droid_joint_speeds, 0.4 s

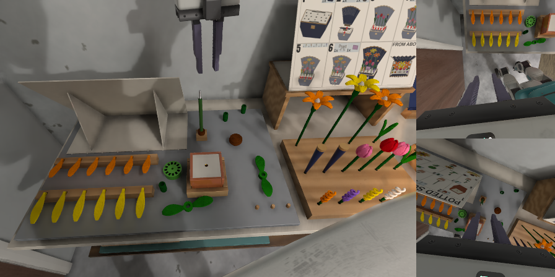R joints 120 19 -125 57 -54 88 34, 586 -203 1068, 0 0 -100, -10 -99 0, 32. L joints 159 62 -135 121 -57 93 38, 335 300 1102, 0 0 -100, -17 -99 0, 38. Torso joints 367. Base. Head -22 49. Camera 142 -28 1332, 61 -24 -76, -37 -93 0

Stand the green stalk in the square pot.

[-0.13, -0.18, 0.09, -0.32, -0.03, 0.08, 0.80, 0.77, 0.00, 0.00, 0.00, 0.00, 0.00, 0.00, 0.00, 0.70, 0.001, 0.000, 0.000, 0.000, 0.00, 0.00]
